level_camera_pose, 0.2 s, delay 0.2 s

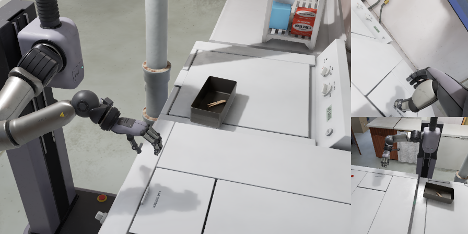R -66 732 832, 38 92 -10, 89 -39 -23, 48, tips 13 9 105, 18 69 105, 3 70 105, -11 70 103. Camera 873, 1 60 80, 100 -1 0
R484683458538592490589461477048t500500500i500500500m500500500r500500500

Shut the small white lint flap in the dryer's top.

done
